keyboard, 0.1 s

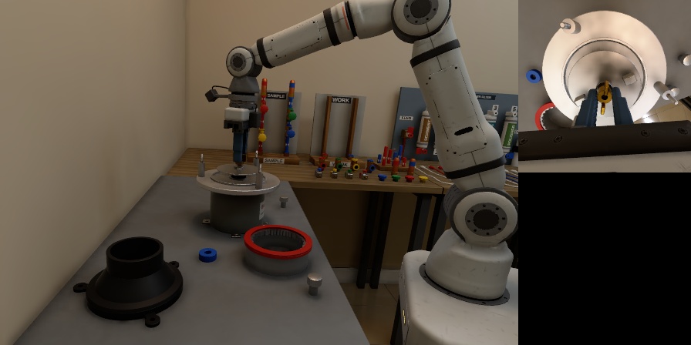R -38 173 826, 0 100 0, 31 0 95, 19. Camera 1175, 2 25 97, 100 -6 0

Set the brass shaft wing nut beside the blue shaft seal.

> r4 x18
